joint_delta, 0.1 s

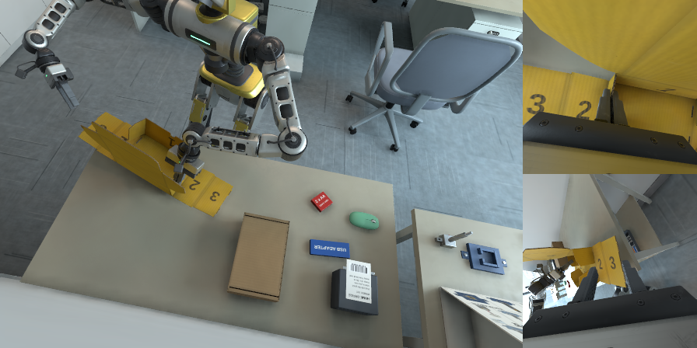R joints 65 85 -74 100 130 -55 5, 443 -325 143, 33 67 -67, 1 -71 -70, 45. L joints 69 45 -84 116 48 -71 78, 474 125 64, 47 -15 -87, 1 -99 17, 2. Torso joints 337. Base. Camera 727 512 916, -45 -16 -88, -49 87 9

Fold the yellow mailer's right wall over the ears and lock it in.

R500498500497500499500500 L476541517506512569489498 B500500500
